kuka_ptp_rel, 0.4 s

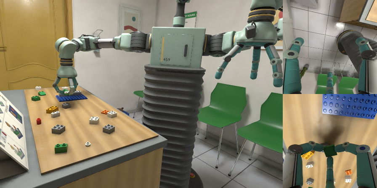R joints 103 100 -111 117 -126 100 53, 283 -528 73, 0 1 -100, -40 92 1, 32, tips 0 -26 133, 19 11 133, -21 12 132. L joints 104 44 -87 102 -121 124 -73, 481 226 250, 0 0 -100, 0 -100 0, 142, tips 0 82 147, 71 -41 147, -71 -41 147. Torso joints 339. Base. Camera 1025 23 298, -95 -20 -23, -22 97 6

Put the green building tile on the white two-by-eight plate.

R: PTP_REL {A1 -2.12, A2 13.69, A3 5.11, A4 -5.05, A5 -1.47, A6 2.50, A7 -7.03}
R: GRIP(17.4)
R: SET_index({index_x 1.2, index_y -0.3, index_z 0.8})
R: SET_middle({middle_x -0.9, middle_y -1.2, middle_z 0.7})
L: PTP_REL {A1 -0.08, A2 -0.04, A3 -0.03, A4 -0.12, A5 -0.02, A6 -0.07, A7 -0.06}
